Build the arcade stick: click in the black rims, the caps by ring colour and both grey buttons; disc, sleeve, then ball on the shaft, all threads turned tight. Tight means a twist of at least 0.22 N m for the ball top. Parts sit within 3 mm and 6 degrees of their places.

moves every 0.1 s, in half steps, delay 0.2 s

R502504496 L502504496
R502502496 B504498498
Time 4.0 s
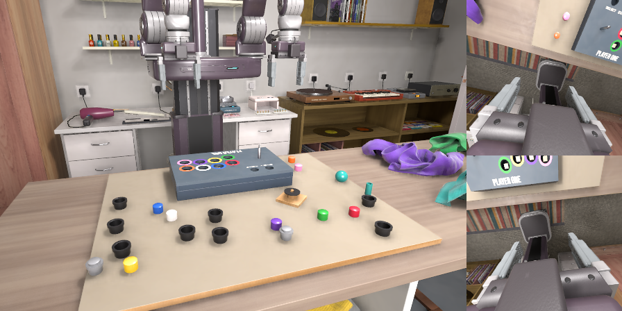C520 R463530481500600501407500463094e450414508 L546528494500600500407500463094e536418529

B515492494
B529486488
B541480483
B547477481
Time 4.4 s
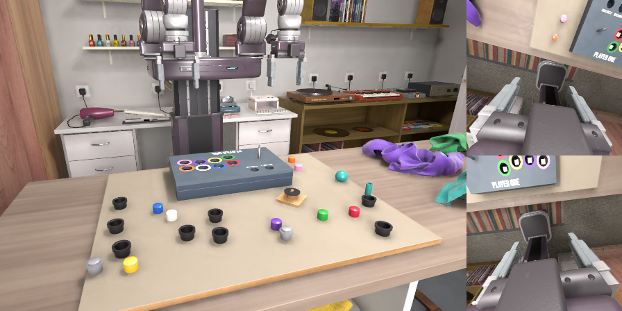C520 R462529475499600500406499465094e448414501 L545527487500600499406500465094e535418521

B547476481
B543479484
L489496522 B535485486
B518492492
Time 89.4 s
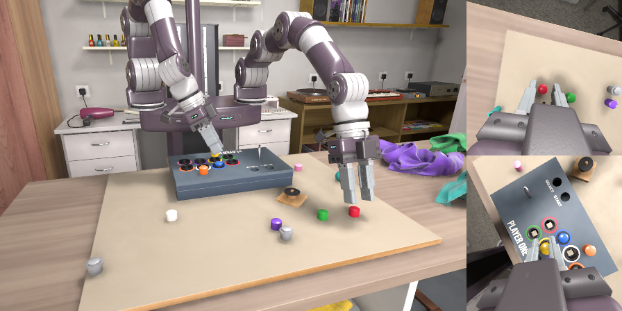C520 R494566439545590501499501400020e445461478 L570573385511594467405500468033e544489463

hold
R498504502
hold
R498502502
hold
R498502502
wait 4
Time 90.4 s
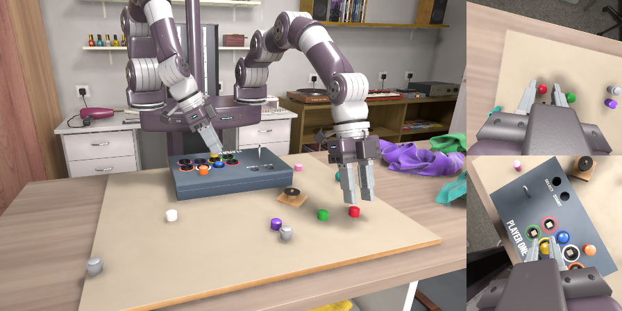C520 R494566439545590501499501400020e445462478 L570573385511594467405500468033e544489463

hold
R500506502 L498516504
R502512502 L500530504
R502514502 L500530502
R500512502 L498520502
R498512502 L498510504
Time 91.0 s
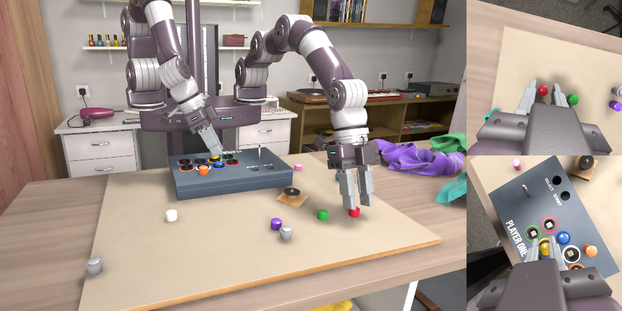C520 R495568438544590501499501400020e446463477 L570578385511594467405500468033e544491462

R498512502
R498514502
L498502502500500500467
hold
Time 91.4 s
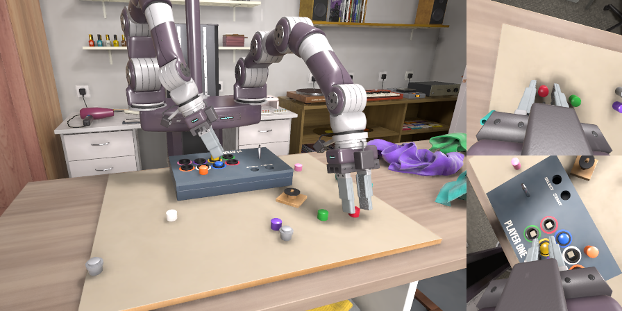C520 R495568438545589500499501400020e446463477 L570578385511594467405500468033e544492462

hold
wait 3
R498502502
R498492502
R498488504
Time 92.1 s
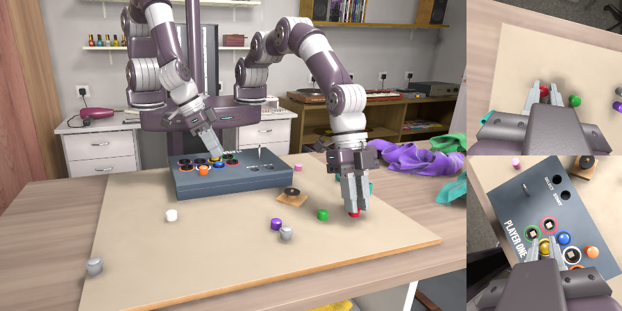C520 R494568439545589500499501400020e446463477 L570579385511594467405500468020e544492462

R498494504
hold
R500500502
hold
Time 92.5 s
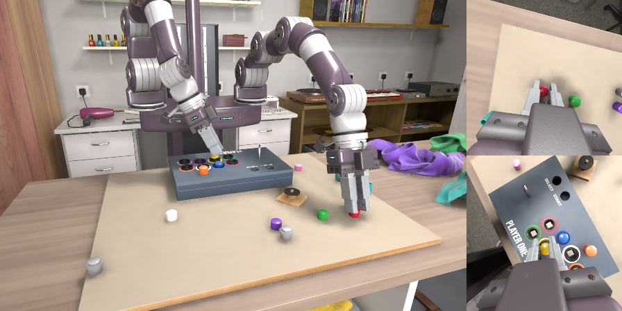C520 R494566439545590501499501400020e445462478 L570579385511594467405500468020e544492462

hold
hold
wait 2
R498506502
R498510502
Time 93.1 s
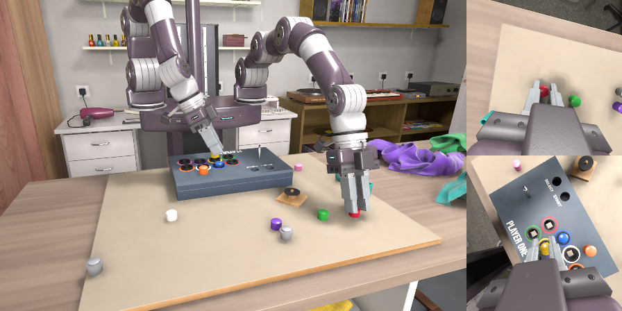C520 R494566439545590501499501400020e445462478 L570579385511594467405500468020e544492462

R500512502
R500512502
R500510504
R498510504
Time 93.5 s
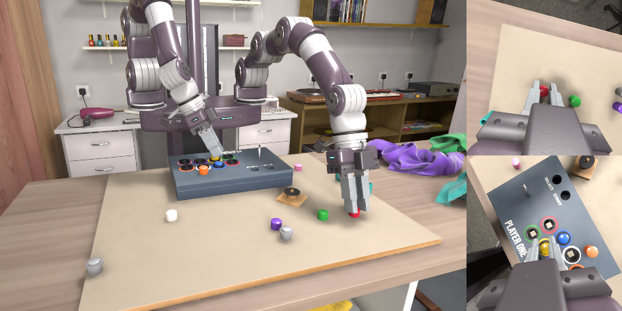C520 R495568438545590501499501400020e446463477 L570579385511594467405500468020e544492462

R498510504
R496506502
R498504502
hold
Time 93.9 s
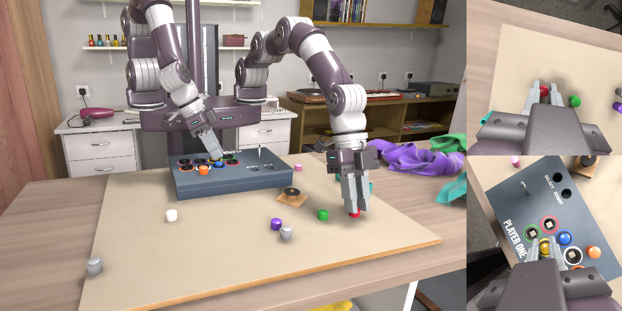C520 R494569439545589501499501400020e446464477 L570579385511594467405500468020e544492462

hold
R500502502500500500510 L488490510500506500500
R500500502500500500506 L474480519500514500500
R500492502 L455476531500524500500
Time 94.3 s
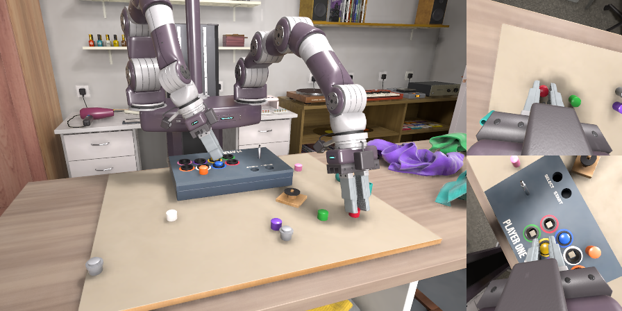C520 R494570439544590501499502400029e446464476 L569578386511594467405500469020e544490463

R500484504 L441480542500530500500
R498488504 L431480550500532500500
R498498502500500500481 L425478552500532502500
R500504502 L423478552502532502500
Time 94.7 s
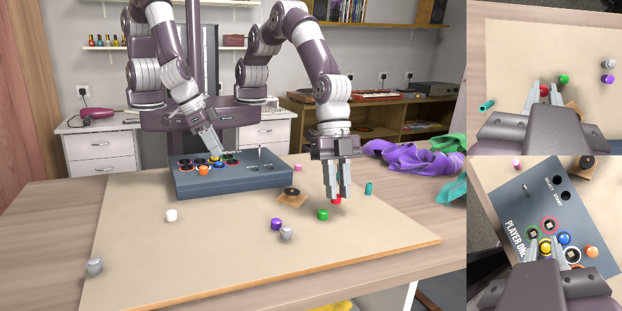C520 R495567439544590501499501400026e446462478 L557573394504593464401501490021e539479469

R500508502 L425480552502532502500
R498522504 L423480554500534502500
R496532504 L423478554500534500500
R494536506 L423482554502532500500
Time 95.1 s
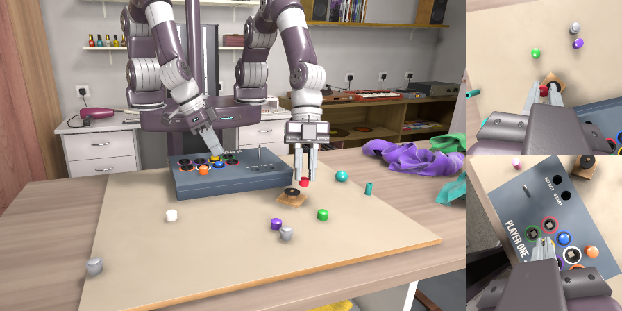C520 R495568439545589501499501400004e446463477 L541568406495593464401500514020e533469477

R494538506 L423488550502532502500
R496518504502500502500 L421494548502534502500
R498496500 L421496550502534502500
R493480480500504502500 L419494554500532502500
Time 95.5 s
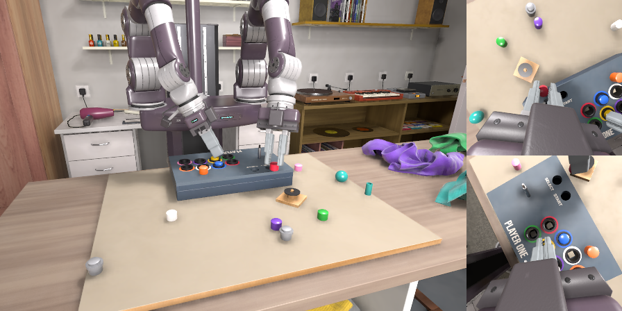C520 R495568439546589500499501400004e446464477 L524565417487593467407500538020e526462484

R487468456498508500500 L421492556500532502500
R480474430500510500500 L429494550500534502500
R478484411500512500529 L441498542502532502500
R480496420500512502500 L457506529502526502500
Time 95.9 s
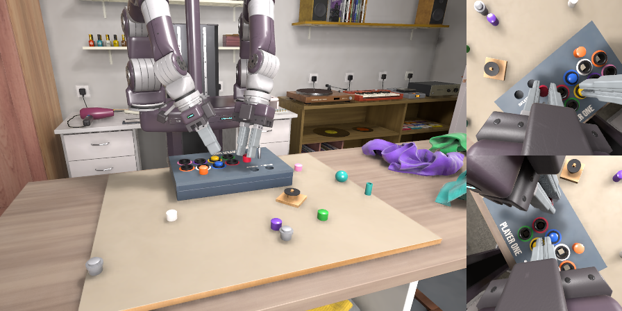C520 R492563429545589498494501400004e444462474 L508563429479593471420500559020e521459492

R485502446498508500500 L471510521500520500500
R491504474498506500500 L486506512
R498504494 L494504506500504500500
L498504504
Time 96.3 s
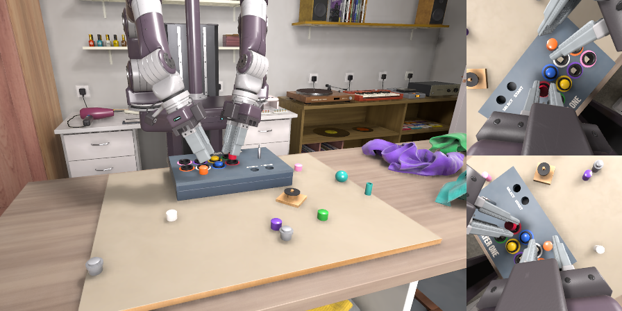C520 R489562416545589496488502401033e444464467 L502564433475594475429500570020e519459493

hold
hold
hold
hold
hold
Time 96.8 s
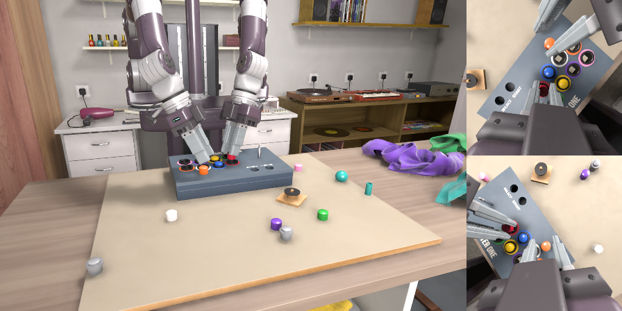C520 R489563416544589495487501401033e444464467 L502564433475594475429500571020e518459493

hold
R498518502 L502508504
R498534502 L504512504
R500532502 L502514502
R500520502 L500512502
